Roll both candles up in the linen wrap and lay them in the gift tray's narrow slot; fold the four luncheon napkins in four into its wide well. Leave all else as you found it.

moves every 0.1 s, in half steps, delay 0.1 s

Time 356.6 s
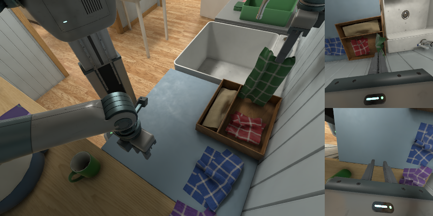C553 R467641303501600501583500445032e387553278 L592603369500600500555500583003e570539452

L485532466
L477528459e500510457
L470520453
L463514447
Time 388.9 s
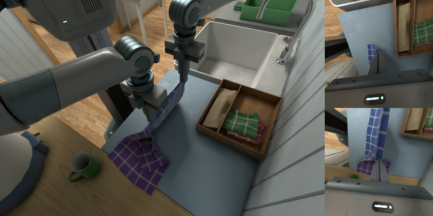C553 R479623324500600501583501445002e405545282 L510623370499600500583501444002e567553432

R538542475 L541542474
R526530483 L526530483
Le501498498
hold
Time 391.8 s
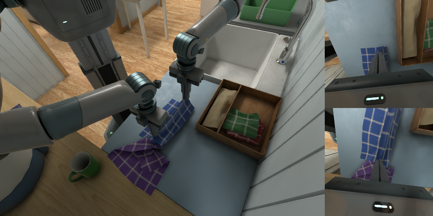C553 R474649327501600500583500445002e402561285 L509649371501600500583499445002e563567433

R459532526 L459532526
R454534529 L454536529
R453538530 L453538530
R455540530 L454538529e485530495
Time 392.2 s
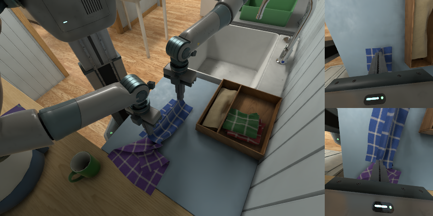C553 R467655332500600500583500445002e399565285 L502655375501600500583499445002e561572433

R465538522 L465538522
R476536516 L474536515
R486530507 L488530508
R496522502 L496522502
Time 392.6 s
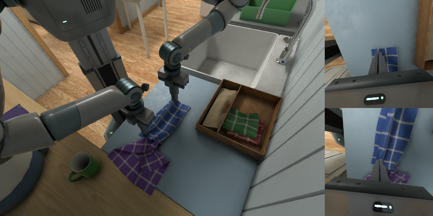C553 R462661335500600500583500445002e397570286 L497661379501600500583499445002e558577433

R503518497 L504518498
R507516495 L507516495
R512516492 L512516492
R512516492 L513516490
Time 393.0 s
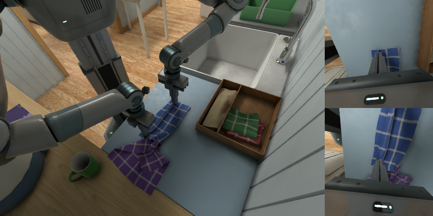C553 R463665335500600500583500445002e397571287 L497665378500600500583500444002e558578433

R509512492
hold
L500500500
hold
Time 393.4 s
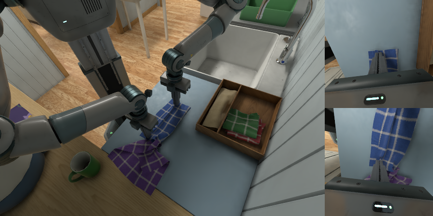C553 R465667334500600500583500445002e398572288 L499667377500600500583500444002e558578433

hold
R497502500 L497502500
R497504500500500500510 L497506500500500500506
R497504500500500500505
R497502503500500500497 L496502502500500500507
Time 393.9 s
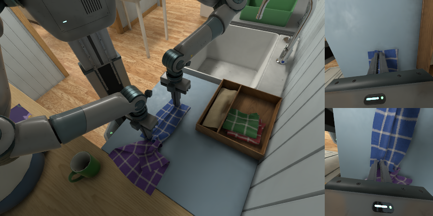C553 R464667334500600500583500445011e398572288 L499667377500600500583499445006e558578433

hold
R495500503 L495502503500500500506
R493500505500500500510 L495502503
R490500505500500500509 L493502505500500500507
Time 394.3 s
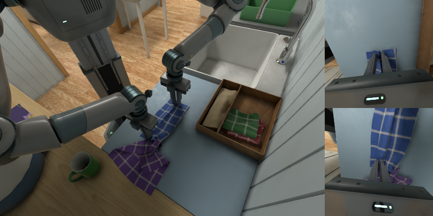C553 R464667334500600500583500445022e398572288 L499667377500600500583499445018e558578433

R492500503 L493502505
R492500503500500500504 L492502506500500500506
R492500503
R493500505500500500505 L493502505500500500506
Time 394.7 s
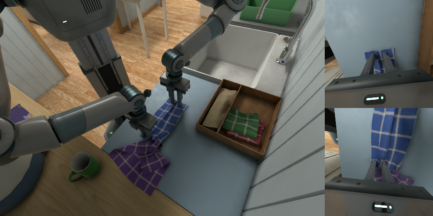C553 R463667334500600500583500445021e397573288 L498667377500600500583500445030e558578434

R493500505 L493502505
R493500505500500500504 L493502505500500500507
hold
hold
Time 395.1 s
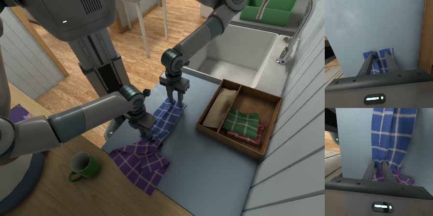C553 R463667335501600500583500445030e397573288 L498667378500600500583500445043e558578434

R496500502
R496498502
R496488502 L496492502
R497474500 L495480503
R498448499 L496460502
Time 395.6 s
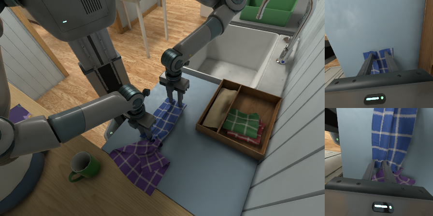C553 R462667335500600500583500445030e397572288 L498667378500600500583500445043e558578434

R498432499 L497448503
R497442500 L499456502
L497474500
hold
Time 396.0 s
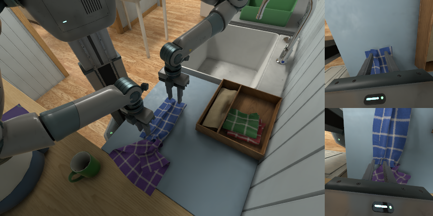C553 R462657335501600500583500445030e397567285 L498660378500600499583500445043e559575434

hold
hold
hold
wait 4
R507496480500500500503 L491496471500500500495
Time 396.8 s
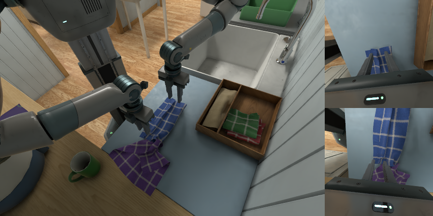C553 R462657335500600500583500445030e397567285 L498659378500600500583500445043e559575434

R514494459500500500505 L484496442500500500491
R521490442 L478494418
R522492437 L478494409500500500495e478504412
R524490436 L478494409
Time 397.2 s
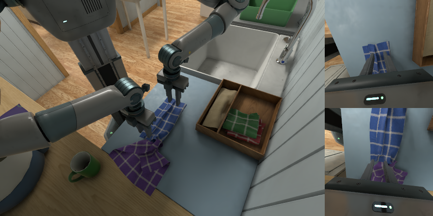C553 R465656328500600500583500445035e396565284 L495659369500600500583500445029e556577423

R524490436500500500505 L479494411498500499496
R522490437e501478493 L478494412
R521492442 L478494418
R515494458 L484494442500500500500
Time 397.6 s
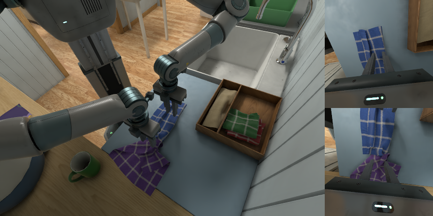C553 R469655318500600501583501445040e396561283 L492658353500600500583500445025e552577409

L492496469
hold
hold
hold
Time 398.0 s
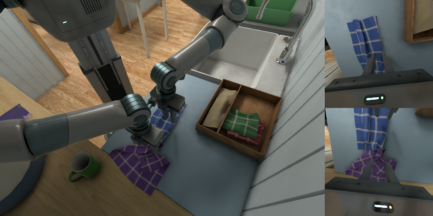C553 R471655313500600501583501445040e396560283 L491658348500600500583500445025e550577406

hold
R497498500
hold
hold
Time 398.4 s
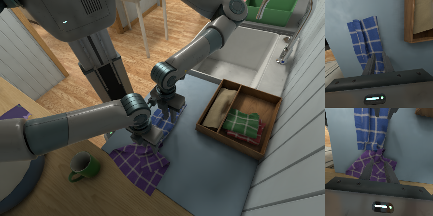C553 R471654313500600500583500445040e396560283 L491658348500600500583500445025e550577406

L500498503
hold
hold
hold
R501516511 L496516499
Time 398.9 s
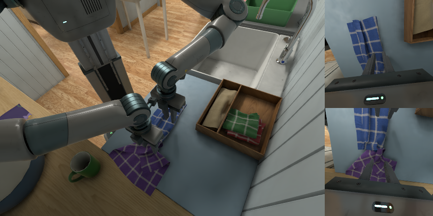C553 R471654313500600500583500445040e396560283 L491658348500600500583500445025e551577407

R506530521 L494532500
R505542525 L493542502
R506540521 L495538503
R502536513 L496532502
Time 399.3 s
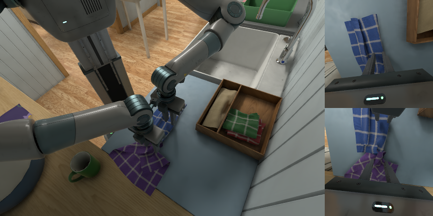C553 R472660316500600500583501445040e398564285 L490664348500600500583500445025e549580407

R500530506 L496526502
R499524502 L497520500
R497520503 L497514500
hold
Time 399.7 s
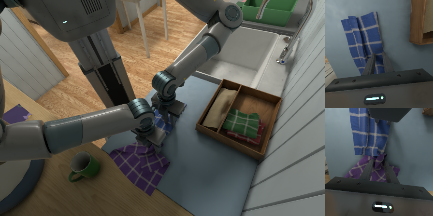C553 R472665317500600500583500445040e399567286 L490668348500600500583500445025e548582407

R499504502 L499506502
hold
R500500500498500499493
hold
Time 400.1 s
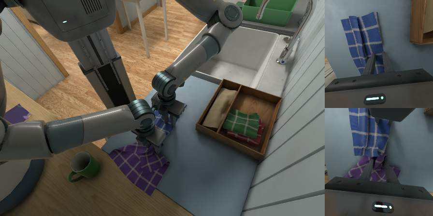C553 R472666317500600500583500445038e399568286 L490668348500600500583500445025e548582407

hold
R499498502501500498497
hold
hold
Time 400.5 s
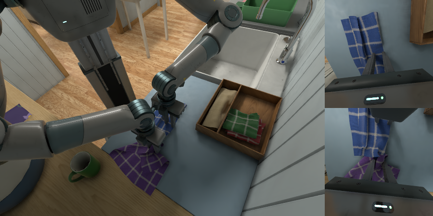C553 R472666317501600500583500445030e398568286 L490668348500600500583500445025e548582407

hold
R498498499500500500493
hold
hold
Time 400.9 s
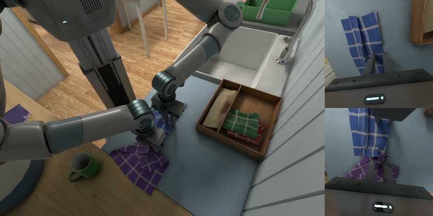C553 R472666317501600500584500445023e398568286 L490668348500600500583500445025e548582407

hold
R499498502500500500493
hold
hold
hold
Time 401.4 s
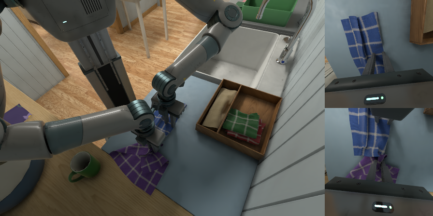C553 R472666317501600501583500445016e398568286 L490668348500600500583500445025e548582407

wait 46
R499500502500502500493
hold
R499500502500500500497
hold
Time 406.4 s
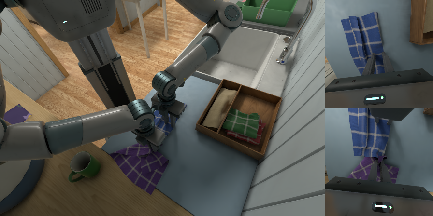C553 R472666317501600501583500444009e398568286 L490668348500600500583500445025e548582407

R497498500500500500497
R498498499500500500497
R498498499500500500497
R500500500500500500497
R499500502500500500497
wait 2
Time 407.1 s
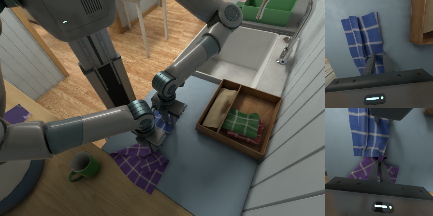C553 R472666317500600501583500445009e398568286 L490668348500600500583500445025e548582407

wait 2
R495496496
R494494489
R490494484
R489494482
R487494484
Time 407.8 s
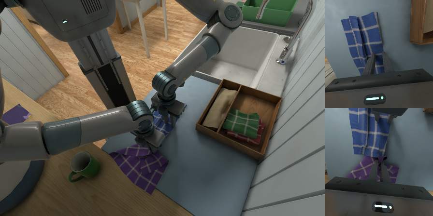C553 R471665315500600501583500445009e397567285 L490668348500600500583500445025e548582407

R487492484
R487492484500500500497
R489494482500500500504
R487494481
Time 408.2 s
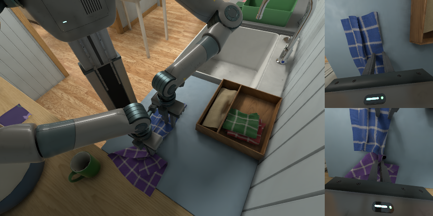C553 R469664313501600501583500445009e394566284 L490668347500600500583500445025e548582407

R486494480
R486492480
R484494481
R489494485
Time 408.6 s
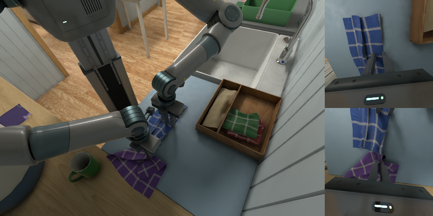C553 R468664310501600501583500445009e392565283 L490668347499600499583500445025e548582407

hold
hold
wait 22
R494500495497500500490 L502508507
L502510507
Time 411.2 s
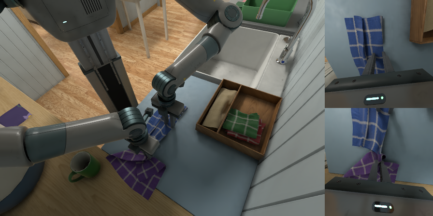C553 R467663309501600502583500445009e391565283 L490668347499600499583500445025e548582407

L502514507
L502516507
R495498493
hold
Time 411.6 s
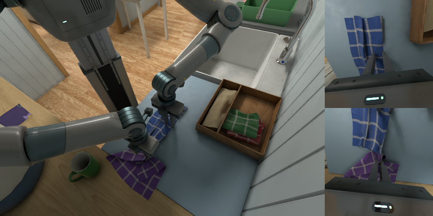C553 R467663309501600501584499445008e391565283 L490668347499600499583500445025e548582407

hold
R494498492
R492498488
R490498487
R490500487
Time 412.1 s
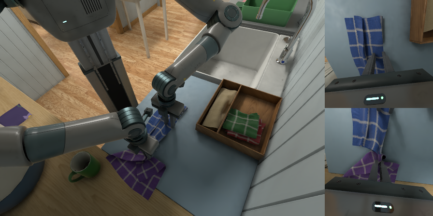C553 R467663309501600501584499445008e391565283 L490668347499600499583500445025e548582407

hold
hold
R494498489
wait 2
R492498488
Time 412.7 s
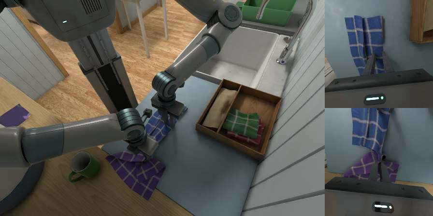C553 R467663309502600501584500445008e390565283 L490668347499600499583500445025e548582407

R490498487
R489498485
R487498484
hold
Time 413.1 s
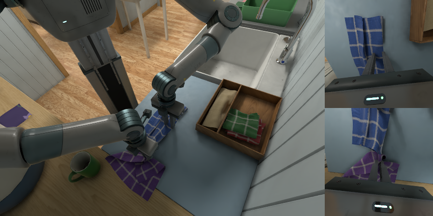C553 R466663308502600502584500445008e390565282 L489668346499600499583500445025e548582407

hold
hold
R497498495 L504516514
R503500503
R509502511
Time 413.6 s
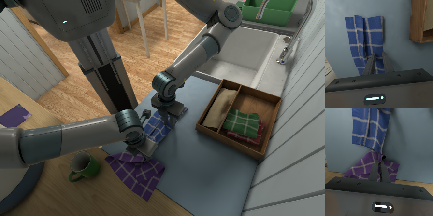C553 R466663308502600502584500445008e390565282 L489668346499600498583500445025e548582407

R511502515
R514502520
R514502523
R517504526 L504514511
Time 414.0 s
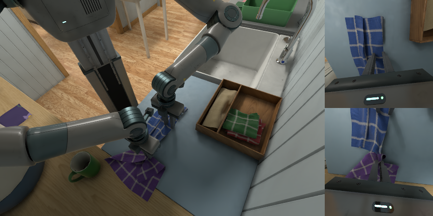C553 R468664310501600500583499445008e393566284 L489668346499600499583500445025e548582407

R517504526 L502510510
R513502519 L503506508
L502502507
L500500506
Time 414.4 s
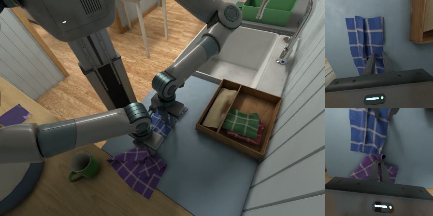C553 R471665314501600500583500445008e396567285 L490668347500600500583500445025e548582407

hold
hold
L500478503
L500456506
